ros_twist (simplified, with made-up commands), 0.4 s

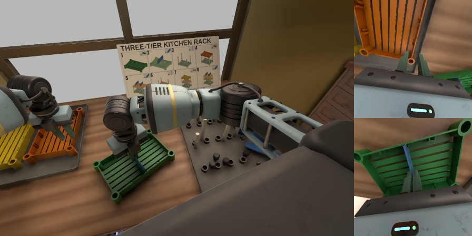R 441 -20 49, 0 0 -100, 30 -95 0, 2. L 611 184 75, 0 0 -100, -18 -98 0, 24. Base. Camera 106 -33 545, 64 -29 -71, -41 -91 0

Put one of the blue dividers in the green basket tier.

right_twist: {linear: {x: 0.000, y: 0.000, z: 0.000}, angular: {x: 0.01, y: 0.01, z: 0.00}}
right_gripper: {position: 0.021}
left_twist: {linear: {x: 0.000, y: 0.000, z: 0.000}, angular: {x: 0.00, y: 0.00, z: 0.00}}
left_gripper: {position: 0.024}
cmd_vel: {linear: {x: 0.000, y: 0.000}, angular: {z: 0.000}}
